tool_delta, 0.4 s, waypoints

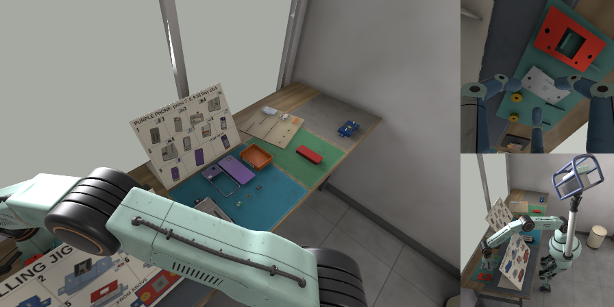R -512 663 229, -1 100 4, -63 -3 78, 57, tips 0 -35 137, 32 18 138, -32 18 138. Base. Camera 720, 0 72 69, 100 0 0

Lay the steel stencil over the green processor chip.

R489508500504511515504t500497503i501500501m499500501
